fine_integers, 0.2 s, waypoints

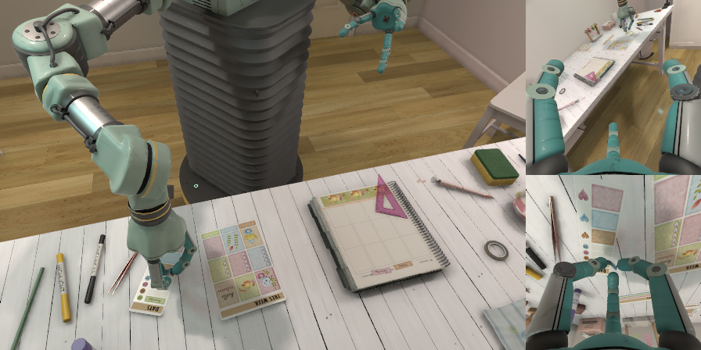R 412 -658 47, 10 -13 -99, 98 16 8, 16, tips 0 -19 145, 13 8 144, -13 7 144. L 428 50 201, 16 -94 -29, -97 -20 12, 142, tips 0 82 147, 71 -41 147, -71 -41 147. Camera 721 -786 632, -41 53 -74, 79 62 1
41192,-65805,4676,19439,22613,-460,1643,0,-1868,14490,1303,782,14378,-1295,710,14384,42801,4967,20075,16194,-12058,10824,14210,0,8202,14656,7111,-4104,14652,-7109,-4107,14652

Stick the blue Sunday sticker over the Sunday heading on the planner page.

45010,-62807,6689,18118,21922,-588,1605,0,-1793,14427,1321,756,14381,-1311,708,14380,42804,4992,20062,16185,-12053,10835,14210,0,8202,14656,7111,-4104,14652,-7109,-4106,14652
